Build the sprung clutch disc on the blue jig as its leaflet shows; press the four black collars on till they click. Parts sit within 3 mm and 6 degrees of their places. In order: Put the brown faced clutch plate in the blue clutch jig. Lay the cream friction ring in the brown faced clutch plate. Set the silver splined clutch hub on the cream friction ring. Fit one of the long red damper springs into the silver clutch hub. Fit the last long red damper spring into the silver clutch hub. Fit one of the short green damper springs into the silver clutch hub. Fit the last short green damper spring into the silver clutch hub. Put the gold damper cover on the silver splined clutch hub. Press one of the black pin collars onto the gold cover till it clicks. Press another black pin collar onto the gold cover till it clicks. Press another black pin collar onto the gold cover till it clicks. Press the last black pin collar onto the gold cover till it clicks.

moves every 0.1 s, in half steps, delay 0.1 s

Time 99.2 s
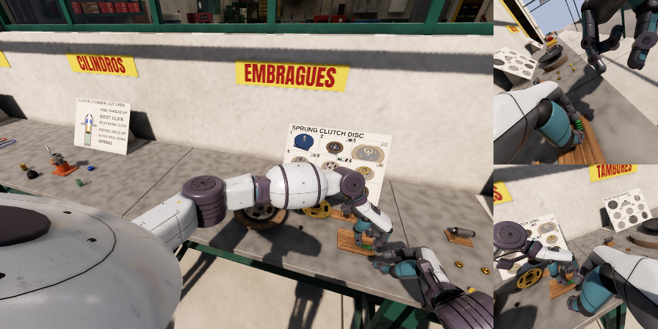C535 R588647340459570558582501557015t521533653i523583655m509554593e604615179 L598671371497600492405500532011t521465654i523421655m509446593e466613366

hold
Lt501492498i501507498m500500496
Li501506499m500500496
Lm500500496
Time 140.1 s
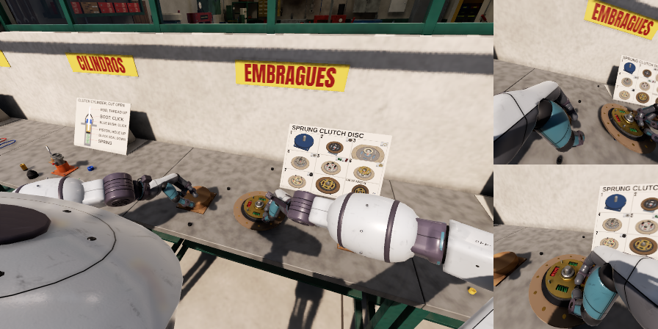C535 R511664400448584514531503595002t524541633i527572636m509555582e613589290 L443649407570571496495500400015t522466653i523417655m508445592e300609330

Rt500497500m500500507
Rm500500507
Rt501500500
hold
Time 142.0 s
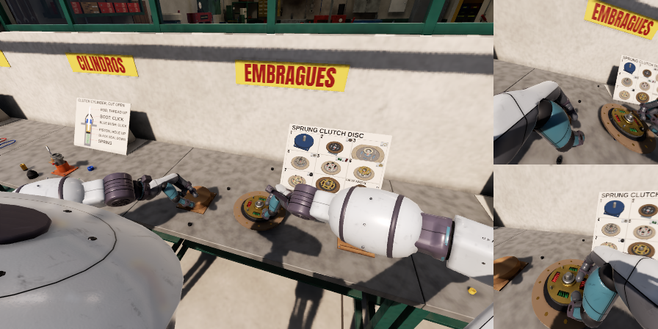C535 R511657401448584515532503595011t524536633i526580636m508554593e613585290 L443649407570571496495500400015t522467653i523417655m508445592e300609330

R433512582497524499500
R428524586500526500500
R428528586500528500500e423524614
R429528584502530499500e413524613
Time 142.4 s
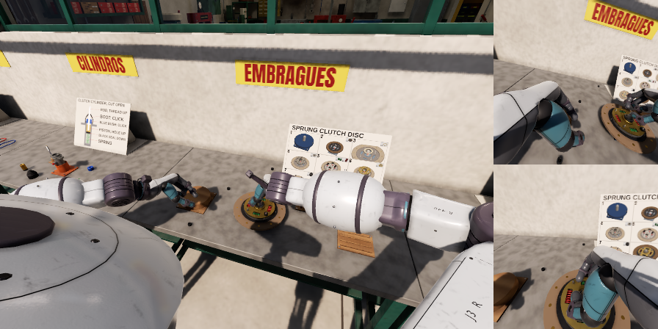C535 R499656415451585521545504589011t524536633i526580635m508554593e602585309 L442649407570571496495500400015t522467653i523417655m508445592e300609330

R427526585502530499500e409522606
R427530585502528499500e402526601
R429532584502528499500e398524594
R434532579502526499500e396528586
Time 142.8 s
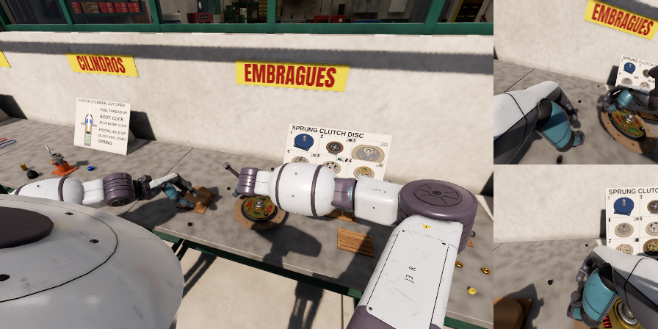C535 R485662432456585530562505579011t524536633i526580635m508554593e585590330 L443649407570571496495500400015t522467653i523417655m508445592e300609330

R443538567502522499500e409532567
R456546553502518499500e426536549
R474546532e451532531
R487542514e475528516
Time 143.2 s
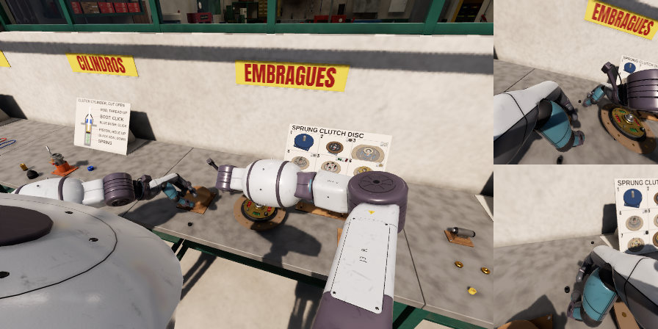C535 R474669447461585536573504568011t524536633i526580635m508554593e567595344 L442649407570571496495500400015t522466653i523417655m508445592e300609330

R497526504e493518504
R499508503e496504502
hold
R499502498
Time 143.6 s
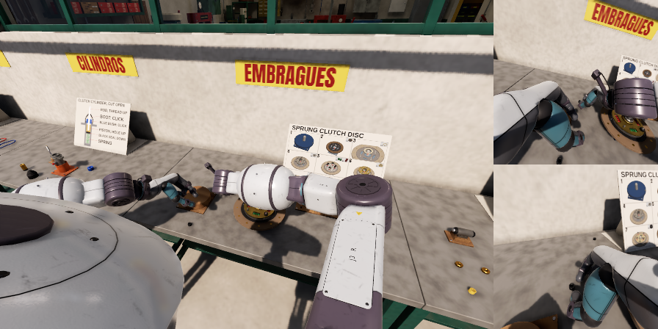C535 R472674449462585537574504567011t524536633i526580635m508554593e563599346 L443649407570571496495500400015t522467653i523417655m508445592e300609330

hold
hold
hold
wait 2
R499504512
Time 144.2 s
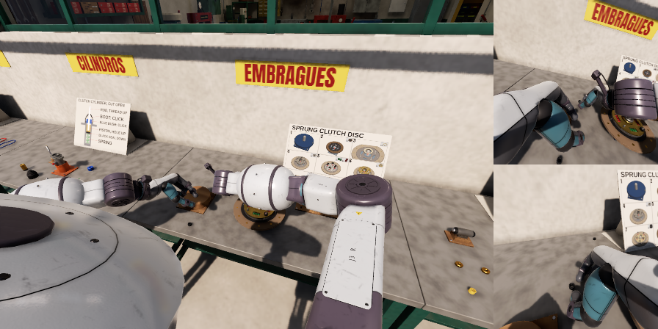C535 R472675448462585537574504567011t524536633i526580635m508554593e563599346 L443649407570571496495500400015t522467653i523417655m508445592e300609330

R499508523
R498514526
R498516522
R496516514
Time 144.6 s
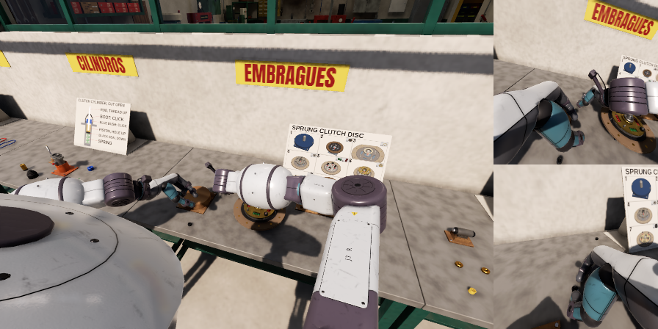C535 R472677452462585537574504567011t524536633i526580635m508554593e562600347 L443649407570571496495500400015t522467653i523417655m508445592e300609330

R498514508
R496510502
R500504500
R500500500
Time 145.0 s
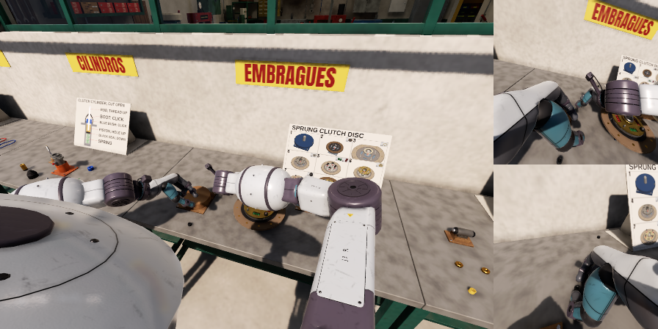C535 R471679454462585537574504567011t524536633i526580635m508554593e560602348 L443649407570571496495500400015t522467653i523417655m508445592e300609330

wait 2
Rt500503500i500497500
Rt500505500i500495501
hold
Ri500495500
Rt500502500i501494500
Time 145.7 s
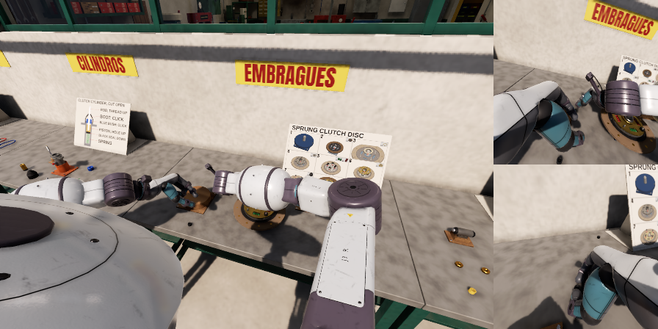C535 R472679454462585537574504567005t524540633i526576636m508554593e560602348 L443649407570571496495500400015t522467653i523417655m508445592e300609330

Rt500502500i501494500
Rt500503500i501495500
Rt500500499i500499499m500500499
Rt501502498i501498497m500500496
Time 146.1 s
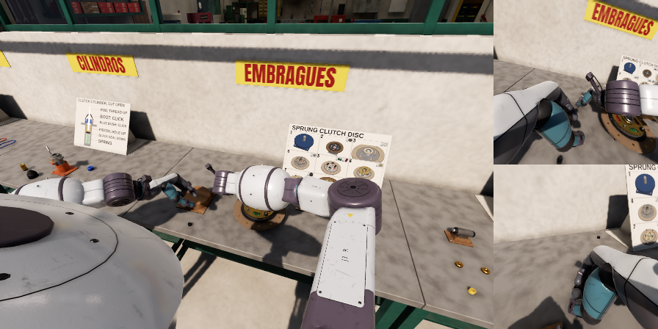C535 R472679454462585537574503567001t524541634i527572637m508554593e560602348 L443649407570571496495500400015t522467653i523417655m508445592e300609330

Rt501503498
Rt501505498i501495498m500500496
Rm500500496
Rm500500496
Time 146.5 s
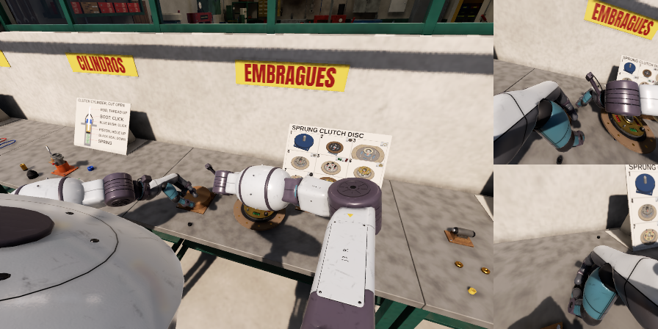C535 R472679454462585537574504567001t524542633i528572635m508554589e560602348 L443649407570571496495500400015t522467653i523417655m508445592e300609330

Rm500500496
Ri500496498m500500496
Rm500500496
R500500500
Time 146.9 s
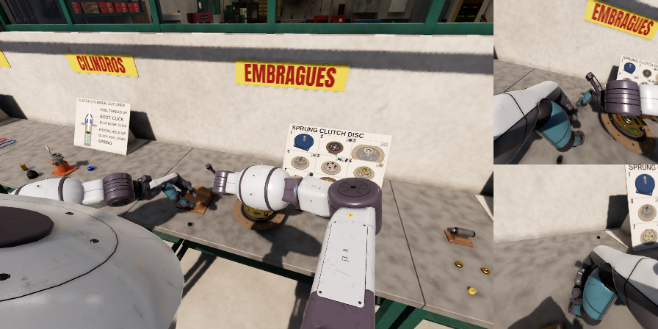C535 R472679454462585537574503567001t524541633i527571635m508555584e560602348 L443649407570571496495500400015t522467653i523417655m508445592e300609330

R500498500m500500497
R500496500
R500492500m500501498e500490500
R500484500e502484499
